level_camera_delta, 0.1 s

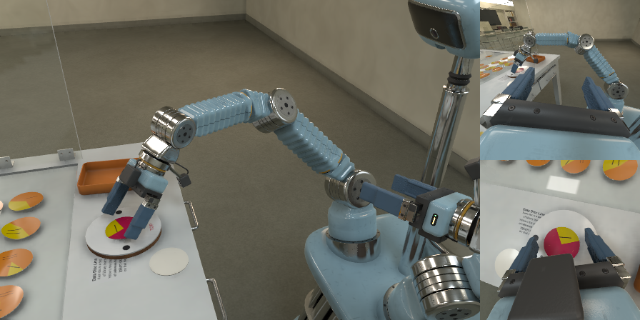R -252 544 683, -50 76 -42, -65 0 76, 94. L 245 400 586, -65 7 76, 74 26 62, 94. Camera 1362, 0 51 86, 100 1 0

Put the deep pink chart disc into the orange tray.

R500504500 L500500500500500500500
